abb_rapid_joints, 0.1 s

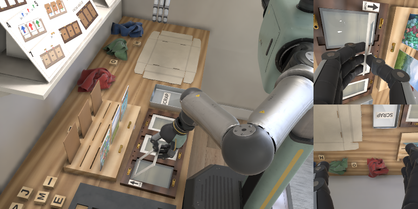R joints 142 36 -134 100 -75 37 52, 530 -279 408, 0 0 -100, 0 100 0, 126, tips 0 -75 145, 23 74 147, 0 74 147, -23 74 147. L joints 96 63 -121 134 -56 -36 -33, 442 262 135, 39 -3 -92, 92 -7 40, 0, tips 0 8 144, 23 -7 146, 0 -8 146, -23 -8 146. Torso joints 791. Base. Camera 414 912 963, 6 -73 -68, -99 -15 8
T_ROB_R: MoveAbsJ [141.6,36.3,-133.9,99.7,-75.4,37.3,52.3], vmax, fine, tool0;
T_ROB_R: g_MoveTo 126.1;
T_ROB_R: Set_thumb [0.0,-75.3,145.1];
T_ROB_R: Set_index [23.0,73.6,146.7];
T_ROB_R: Set_middle [0.0,73.6,146.7];
T_ROB_R: Set_ring [-23.0,73.6,146.7];
T_ROB_L: MoveAbsJ [96.0,62.9,-120.9,133.6,-56.1,-35.7,-33.0], vmax, fine, tool0;
T_ROB_L: g_MoveTo 0.0;
T_ROB_L: Set_thumb [0.0,8.2,144.3];
T_ROB_L: Set_index [23.0,-7.2,146.4];
T_ROB_L: Set_middle [0.0,-7.5,146.3];
T_ROB_L: Set_ring [-23.0,-7.9,146.3];
Set_torso [790.5];
Set_base [0.0,0.0,0.0];

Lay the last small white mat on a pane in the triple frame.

T_ROB_R: MoveAbsJ [141.6,36.3,-133.9,99.6,-75.4,37.3,52.3], vmax, fine, tool0;
T_ROB_L: MoveAbsJ [93.5,63.1,-121.7,133.3,-53.9,-37.3,-35.3], vmax, fine, tool0;
T_ROB_L: Set_thumb [0.0,9.2,144.3];
T_ROB_L: Set_index [23.0,-8.1,146.3];
T_ROB_L: Set_middle [0.0,-8.4,146.3];
T_ROB_L: Set_ring [-23.0,-8.8,146.1];
Set_base [-0.1,-0.1,0.0];
